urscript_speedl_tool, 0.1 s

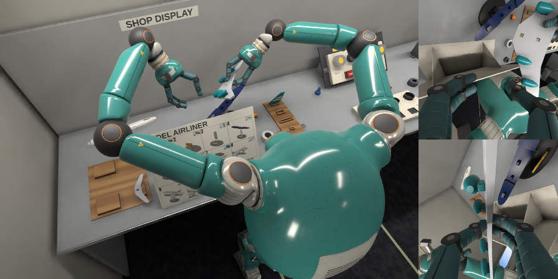R 59 637 768, -68 66 -32, 73 61 -30, 0, tips 0 -8 144, 12 8 146, -12 8 146. L -84 594 628, 52 84 -14, 84 -47 28, 48, tips 0 37 146, 12 -28 147, -12 -28 147. Base. Camera 930, -3 80 60, 100 3 0

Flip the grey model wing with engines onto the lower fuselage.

speedl(in_tool([0.036, 0.027, 0.004, 0.10, -0.19, 0.70]), a=5) # right
rq_move(255) # right
set_thumb([0.000, 0.000, 0.000]) # right
set_index([0.000, 0.000, 0.000]) # right
set_middle([0.000, 0.000, 0.000]) # right
speedl(in_tool([-0.117, -0.203, -0.010, 0.37, 0.27, -0.49]), a=5) # left
rq_move(186) # left
set_thumb([0.000, -0.034, 0.000]) # left
set_index([0.000, 0.000, 0.000]) # left
set_middle([0.000, 0.000, 0.000]) # left
set_base([0.000, 0.000, 0.00])
